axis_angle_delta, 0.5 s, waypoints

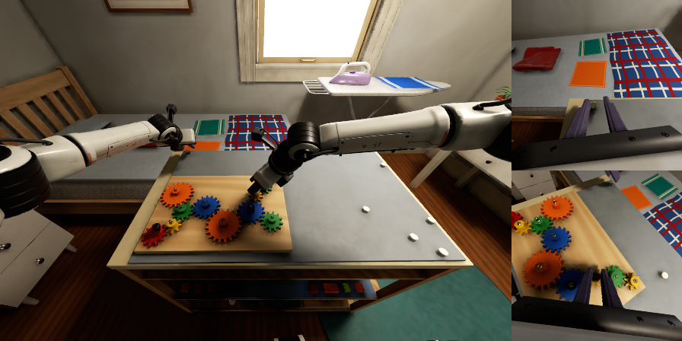R 509 -42 77, 34 34 -88, 71 -71 0, 19. L 796 223 59, 70 3 -72, 4 -100 0, 33. Base. Camera 153 -8 490, 72 -8 -68, -10 -99 0

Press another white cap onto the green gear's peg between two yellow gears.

right position: -0.1 -0.2 0.6; rotation: -0.97 -0.18 -0.17 0.2; gripper: 3.0
left position: 0.0 0.0 0.0
base: 0.0 0.0 0.0
